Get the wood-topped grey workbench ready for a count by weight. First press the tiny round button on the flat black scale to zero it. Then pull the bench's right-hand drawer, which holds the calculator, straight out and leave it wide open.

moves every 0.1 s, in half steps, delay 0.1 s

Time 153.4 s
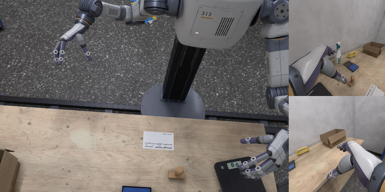C560 R450711413519562423411478461096t515488623i521606624m504606625r487607622l472604602e508740507 L590693317425566500533538586096t515512623i521394624m504394625r487393622l472396602e658730391

hold
Lt507496501i500497499m500499500
Lt537474501i501491496m500491499r500496499
Lt558443487i503475486m500478495r499487495l497496497
Lt549419467i505470479m500461483r497472485l494491493
Lt509413453i504473478m500465479r496470480l490484486
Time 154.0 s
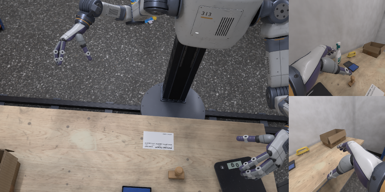C560 R450711413519562423411478461096t515488623i521606624m504606625r487607622l472604602e508740507 L590693317425566500533538586089t553487623i522385620m504383624r487388620l471395602e658730391

Lt485440464l491484485
Lt480470482i501495495m501492492r498491492l494492492
Lt489491496i499500500m500499499
Lt496506505i493523517m500521515r500511509l499501501
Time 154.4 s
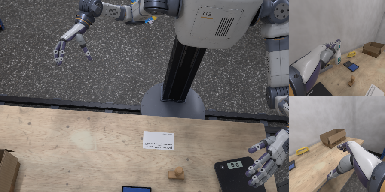C560 R450711413519562423411478461096t515488623i521606624m504606625r487607622l472604602e508740507 L590693317425566500533538586032t563401577i526361603m504348603r483358600l462380590e658730391

Lt492521511i490557525m499575519r502551521l502524513
Lt483535510i494578518m501601484r505590499l511563507
Lt471543500i498560505m503578454r506584459l515575477
Lt473534494m502533455r506547447l511550456
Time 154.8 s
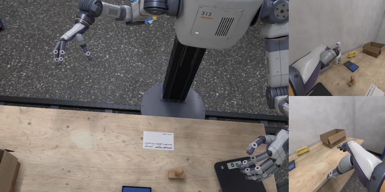C560 R450711413519562423411478461096t515488623i521606624m504606625r487607622l472604602e508740507 L590693317425566500533538586000t550419588i516418629m504424620r485413620l466411605e658730391

Lt482522496r502511466l507516464
Lt491508496i500505499m500501494l503501485
Rt500501500i500499500m500499500r500499500l500499500 Lt497502498r500500497l501500496
R492512502500506493500t500505502i500497501r500496500l500497502 L502508504501496498500t498502498i501505499
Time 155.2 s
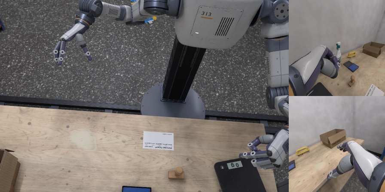C560 R450711413519562423411478461096t515488623i521606624m504606625r487607622l472604602e508740507 L590693317425566500533538586000t524453583i516448626m506457575r490460567l477462561e658730391

R478530500501516484500t500524504i500487503m500491500r500493500l500495503 L504522508503488492500
R461552500503528471500t500507501i500493501m500495500r500495500l500498501 L510540514503480485500t499502499
R447570500502540461500i500496500m500494500r500495500l500497502 L512554518502472482500
R440582500502544453500t500495498i500500499m500495500r500495500l500495502 L513562521503468481500
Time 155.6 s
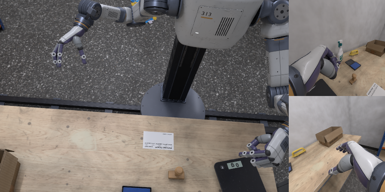C560 R446717413517560422406488470079t515504626i521595627m504600625r488600622l472600605e509741505 L591698318428569495529536589000t522455581i517452624m506457574r490460566l478462560e659732394

R438586499502546451500t500500499i500497499m500494500r500494500l500495502 L512566522503466481500
R436586498503546449500t500503500m500495500r500495500l500495502 L513566521503464481500
R437586496501546448500t500505500i500495500m500494500r500494500l500495502 L511568519502464482500
R437586494501544448500t500510500i500495500m500495500r500495500l500493502 L509568518502464482500
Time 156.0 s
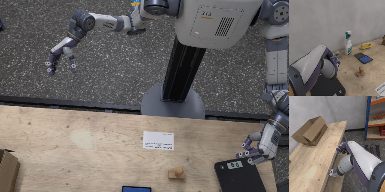C560 R434733413512556418402521500079t515500625i521593625m504594625r488594622l472594607e508746496 L595711322441578481511531594000t522456580i517453624m506457574r490460566l478462560e661739402

R438588492499542448500t500505500i500493500m500494500r500494500l500493501 L508570517500464483500
R439588490499542448500t500504500i500499500m500497500r500494500l500497500 L507570514498462484500
R443588488498542446500t500512499i500493500m500495499r500494500l500497500 L505570513498462484500
R443588484498540446500t500504500m500494500r500495500l500494500 L505570513497462486500
